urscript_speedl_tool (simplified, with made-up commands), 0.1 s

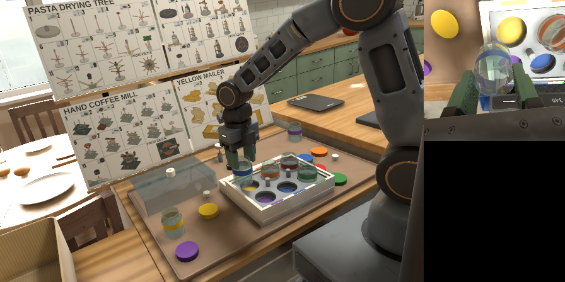R 28 390 730, -1 100 0, 82 1 57, 48. Base. Camera 552, -5 41 91, 99 13 0

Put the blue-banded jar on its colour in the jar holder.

speedl(in_tool([-0.117, 0.188, -0.044, -0.02, -0.03, 0.23]), a=5)
rq_move(139)
set_base([0.000, 0.000, 0.00])
